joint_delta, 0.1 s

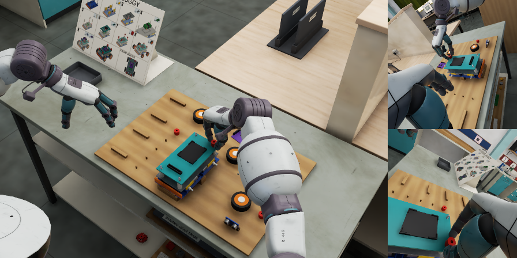R joints 134 35 -82 82 108 -63 -25, 873 -32 890, 1 6 -100, 34 94 6, 8, tips 22 37 153, 24 76 155, 9 56 87. L joints 148 73 -82 121 104 -72 7, 637 259 985, 0 0 -100, -71 70 0, 113, tips 21 9 153, 34 -124 155, 9 -125 155. Torso joints 196. Base. Camera 111 -545 1905, 54 42 -72, 61 -79 0

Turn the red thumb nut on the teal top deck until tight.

R500500500500500500501503t493499499i507501499m500500500 Lt500500500m500499500 B500500500
